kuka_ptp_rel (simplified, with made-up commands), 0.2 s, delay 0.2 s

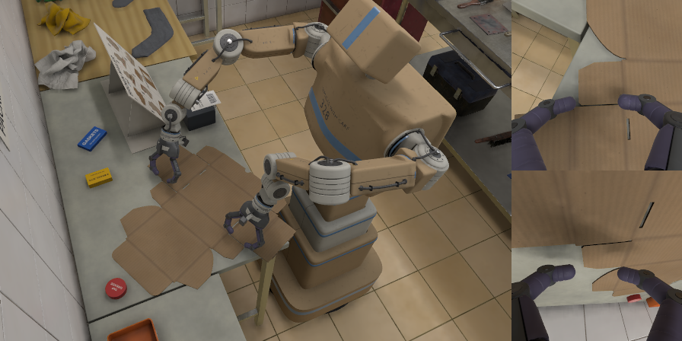R joints 97 16 -125 55 -31 19 33, 622 -172 35, 38 35 -86, -42 89 18, 48, tips 0 -33 130, 0 32 131. L joints 109 1 -127 100 -60 -20 -54, 481 133 35, 51 8 -85, 42 -89 17, 47, tips 0 32 130, 0 -32 130. Torso joints 480. Base. Camera 728 680 1189, -28 -53 -80, -91 42 5

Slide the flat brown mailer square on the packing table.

R: PTP_REL {A1 -0.34, A2 0.00, A3 0.08, A4 -0.69, A5 0.32, A6 0.73, A7 -0.19}
R: GRIP(47.3)
